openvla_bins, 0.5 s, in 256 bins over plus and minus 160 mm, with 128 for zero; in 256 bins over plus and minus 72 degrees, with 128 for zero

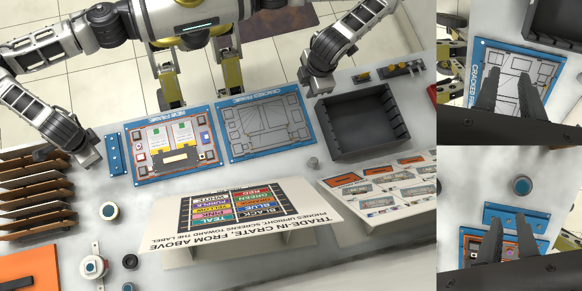R -332 27 948, 2 29 96, -62 -75 24, 18. L 244 -153 959, 2 29 96, 24 93 -28, 25. Base. Camera 989, -2 -29 -96

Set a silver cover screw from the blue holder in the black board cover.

142 135 132 128 119 98 42 128 128 128 128 128 128 58 128 128 128
